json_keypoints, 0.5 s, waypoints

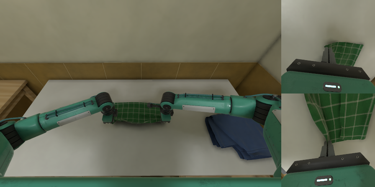R 518 -137 851, 4 0 -100, 100 0 4, 2. L 506 174 873, 9 0 -100, 100 -1 9, 1. Base. Head 0 49. Camera 134 0 1545, 66 0 -75, 0 -100 0
{"right": {"points": [513.4, -137.6, 970.8, 507.4, -137.2, 850.4, 529.6, -137.1, 851.4]}, "left": {"points": [495.4, 173.5, 992.1, 516.6, 173.4, 873.5, 495.2, 173.7, 871.6]}, "base": [0.0, 0.0, 0.000], "head": [0.001, 0.849]}

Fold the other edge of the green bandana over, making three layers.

{"right": {"points": [545.4, -140.2, 984.8, 529.8, -139.8, 865.3, 553.8, -139.8, 864.5]}, "left": {"points": [539.1, 175.4, 1011.8, 551.6, 175.3, 891.9, 527.9, 175.6, 891.8]}, "base": [0.4, -0.3, 0.000]}
